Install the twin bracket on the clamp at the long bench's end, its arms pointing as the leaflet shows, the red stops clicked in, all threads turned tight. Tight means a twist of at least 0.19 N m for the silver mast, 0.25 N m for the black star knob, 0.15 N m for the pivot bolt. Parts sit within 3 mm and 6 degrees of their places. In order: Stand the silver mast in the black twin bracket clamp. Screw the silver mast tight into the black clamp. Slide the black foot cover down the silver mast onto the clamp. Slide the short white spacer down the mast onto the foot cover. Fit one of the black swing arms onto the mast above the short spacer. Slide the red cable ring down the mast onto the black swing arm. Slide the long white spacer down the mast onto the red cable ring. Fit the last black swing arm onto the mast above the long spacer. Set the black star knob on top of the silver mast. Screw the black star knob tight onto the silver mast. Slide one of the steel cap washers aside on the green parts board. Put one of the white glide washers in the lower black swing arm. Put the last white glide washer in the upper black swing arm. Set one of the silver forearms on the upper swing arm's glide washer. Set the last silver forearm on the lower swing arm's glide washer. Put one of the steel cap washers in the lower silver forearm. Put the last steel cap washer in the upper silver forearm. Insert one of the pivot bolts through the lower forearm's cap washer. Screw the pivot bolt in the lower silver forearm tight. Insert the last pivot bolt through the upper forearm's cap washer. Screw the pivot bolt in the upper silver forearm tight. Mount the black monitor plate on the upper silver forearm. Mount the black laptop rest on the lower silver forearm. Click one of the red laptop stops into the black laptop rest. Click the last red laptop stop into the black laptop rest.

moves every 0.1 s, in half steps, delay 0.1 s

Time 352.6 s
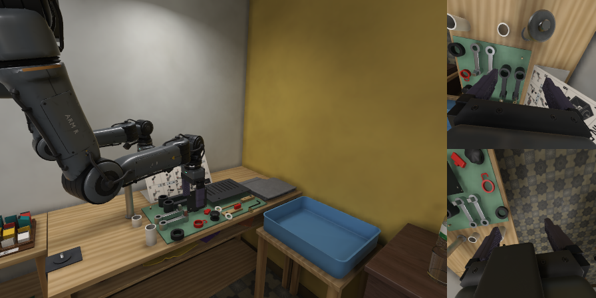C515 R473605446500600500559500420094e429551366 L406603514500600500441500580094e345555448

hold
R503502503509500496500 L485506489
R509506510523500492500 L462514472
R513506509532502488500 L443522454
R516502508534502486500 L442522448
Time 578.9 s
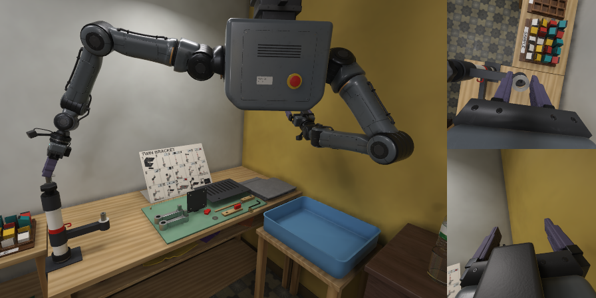C515 R597526557490461592599494508094e630543421 L329587456466591475441500581037e396464457

L495500497
L495500497
L497502497506500490500
L500506498514500482500
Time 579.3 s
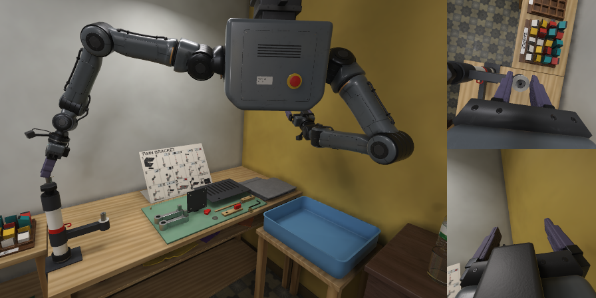C515 R597526557490461592599494508094e630543421 L328587455467591476441500581037e396464457

L498506499518500479500
L500508500515500478500
L500512502515500478500
L500514502516500480500
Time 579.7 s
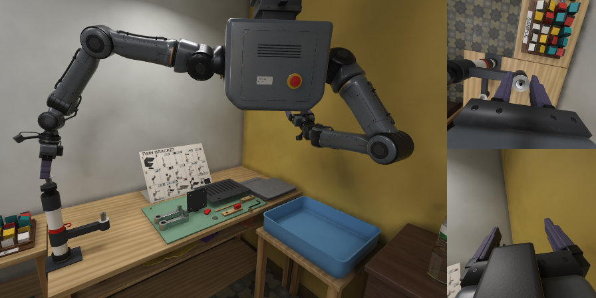C515 R597526557490461592599494508094e630543421 L328589455483598487441501581037e395466457

L500508500509500487500
L500502500503500497500
hold
hold
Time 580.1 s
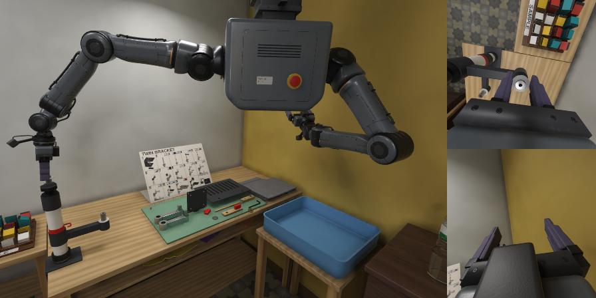C515 R597526557490461592599494508094e630543421 L328590455490599492441500581037e395470457

L500514500
L500528500
L502528501
L500518500
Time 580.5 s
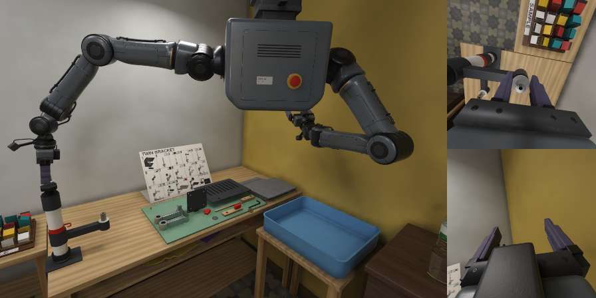C515 R597526557490461592599494508094e630543421 L328594455490599492441500581037e395472458

hold
L500502500
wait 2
L500500500500500500510
L500500500500500500509
hold
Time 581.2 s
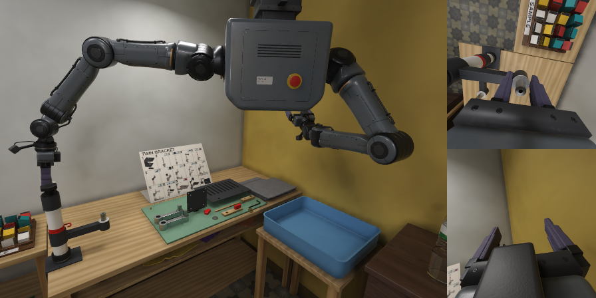C515 R597526557490461592599494508094e630543421 L328595455490599492441500581037e394474459

hold
hold
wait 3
L500472500
L505450503
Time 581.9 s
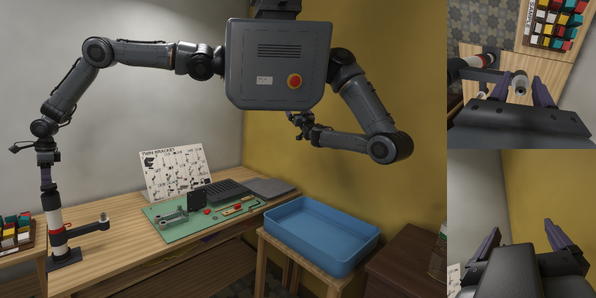C515 R597526557490461592599494508094e630543421 L328595455490599492441500581046e394474459

L521462511
L549496523501500498492
L573526536
L582542542501500498500e503494489
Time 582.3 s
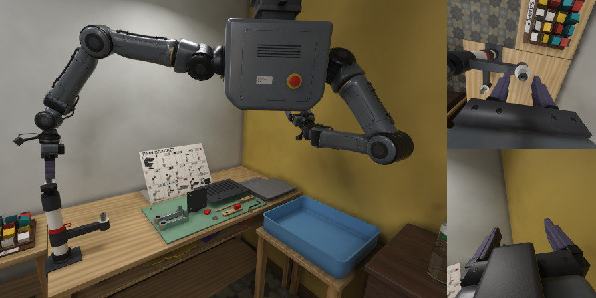C515 R597527557490461592599494508094e630543421 L334589458490599493441500581046e396465455

L587550544503500497500
L589552542
L591550542501500496500
L591550542
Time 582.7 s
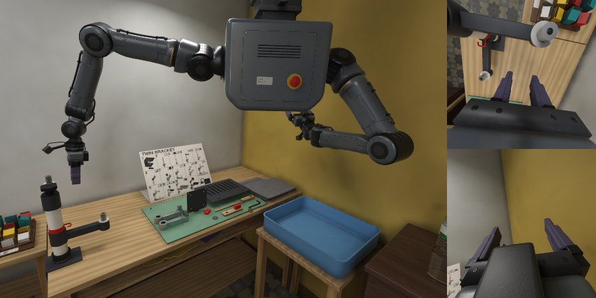C515 R597526557490461592599494508094e630543421 L352599467492599494441500580038e396465454

L592550537501500498500
L593550537503500497500
L593550535
L593548533501500498500
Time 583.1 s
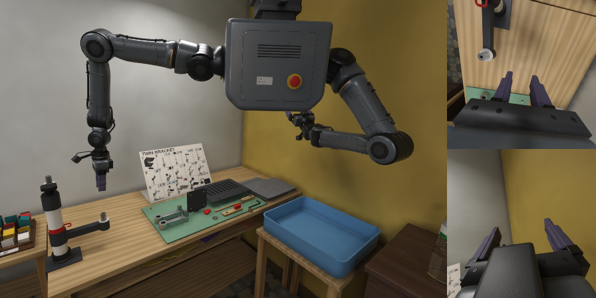C515 R597526557490461592599494508094e630543421 L373610475494600495441500581038e395470457

L596548530503500495500
L595548528
L595548528501500498500
L596548530501500498500
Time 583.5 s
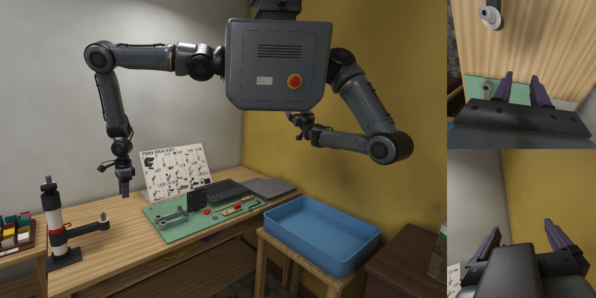C515 R597527557490461592599494508094e630543421 L396622483496600497441500580038e394482464

L595548528503500497500
L595548528
L595550528501500498500
L592550529501500498500
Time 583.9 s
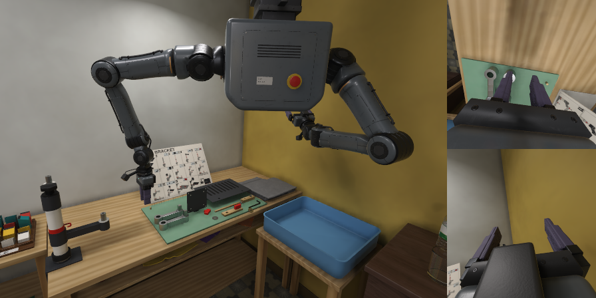C515 R597527557490461592599494508094e630543421 L418633489498600499441500580038e395495472

L579544522501500498500e519562543
L564536517
L534518514
L511506503
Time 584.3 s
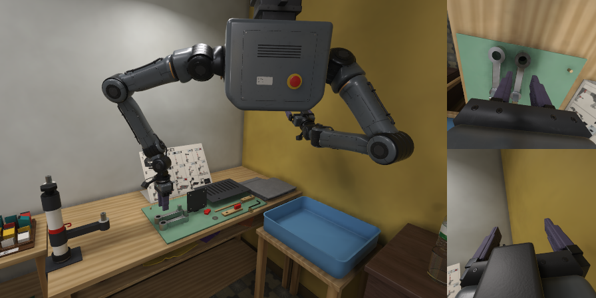C515 R597526557490461592599494508094e630543421 L434642493500600500441500580038e399506479

hold
hold
hold
hold
hold
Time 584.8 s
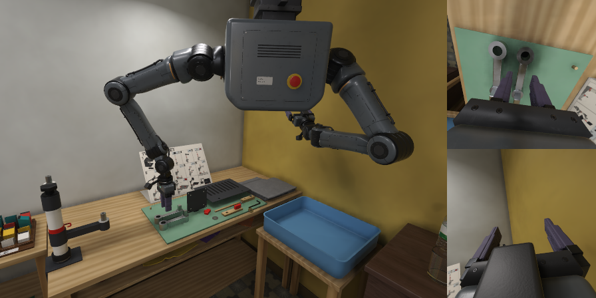C515 R597526557490461592599494508094e630543421 L434642493499600500441500580038e399506479

L498522500501500498500
L499542502
L502550500
L502546501
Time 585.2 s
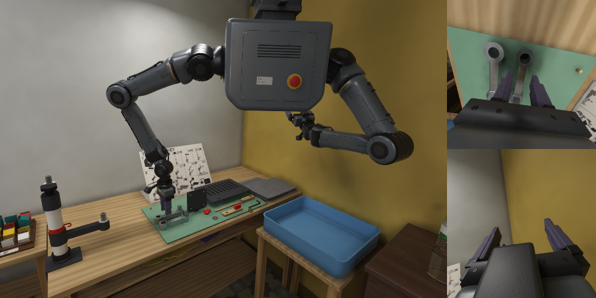C515 R597526557490461592599494508094e630543421 L434650494501600500441500580038e401512481

L498536500
L498526500
L500514500
hold
